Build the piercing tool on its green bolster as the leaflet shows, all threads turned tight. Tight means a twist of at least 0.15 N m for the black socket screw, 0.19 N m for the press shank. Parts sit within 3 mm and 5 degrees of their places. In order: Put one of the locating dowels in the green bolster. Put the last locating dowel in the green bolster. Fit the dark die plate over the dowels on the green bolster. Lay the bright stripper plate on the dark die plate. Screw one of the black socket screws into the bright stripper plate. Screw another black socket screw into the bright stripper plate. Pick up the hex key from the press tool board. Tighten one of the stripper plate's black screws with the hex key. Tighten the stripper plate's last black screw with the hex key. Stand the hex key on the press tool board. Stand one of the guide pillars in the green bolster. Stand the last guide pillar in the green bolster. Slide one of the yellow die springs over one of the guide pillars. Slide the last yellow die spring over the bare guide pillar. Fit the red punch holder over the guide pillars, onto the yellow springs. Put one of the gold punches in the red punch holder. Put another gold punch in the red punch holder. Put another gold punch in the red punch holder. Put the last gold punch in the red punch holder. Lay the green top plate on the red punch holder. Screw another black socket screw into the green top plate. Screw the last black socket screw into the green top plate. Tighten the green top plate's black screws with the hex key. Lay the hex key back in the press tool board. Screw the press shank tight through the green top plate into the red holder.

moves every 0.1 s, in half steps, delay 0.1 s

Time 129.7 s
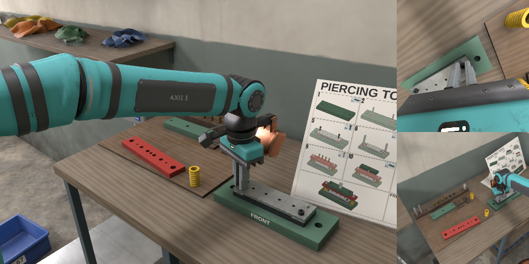C527 R516631433499600500471500596012

R500498500500642498500
R500498498500642498500
R500498498500644500500
R499498498500644500500
R499498498500644500500
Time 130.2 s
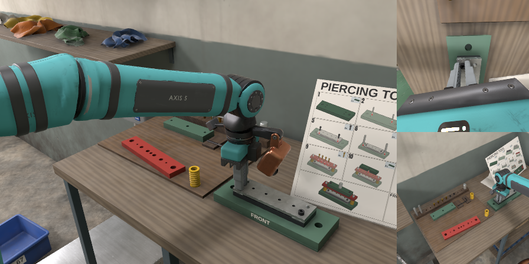C527 R516631433500600500568500573012

R498498499500642500500
R498498499500642500500
R499498498500644500500
R498498498500644502500
R498498498500618502500
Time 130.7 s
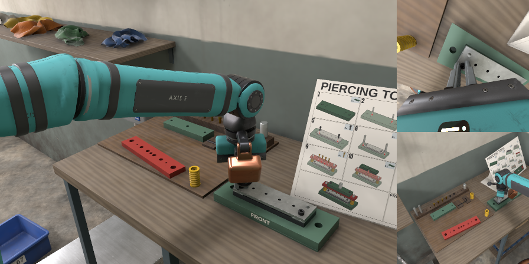C527 R516631433500600500597500478012

R497498499500574500500
hold
hold
hold
hold
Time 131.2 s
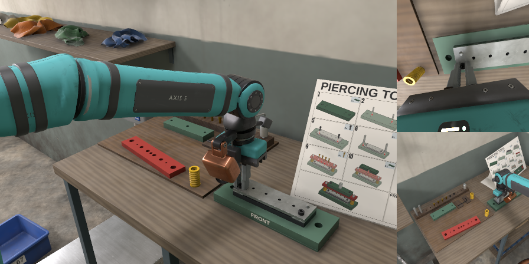C527 R516631433500600500579500439012

R499498498500500500510
R499498498500500500507
hold
hold
R497496500500492500500
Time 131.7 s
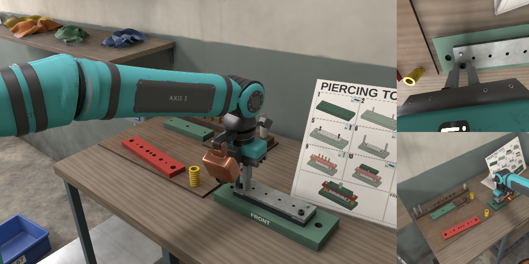C527 R516631433500600500579500439019

R497496500500454500500
R497498500500412500500
R497498499500378500500
R497498499500364500500
R498496499500360500500
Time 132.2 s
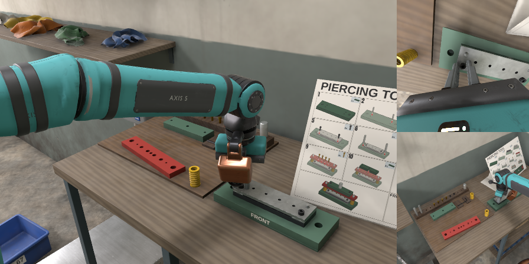C527 R516631433500600500600500495019

R498496498500360500500
R498498498500360498500
R498498499501360498500
R498498499501358498500
R499496499500358500500
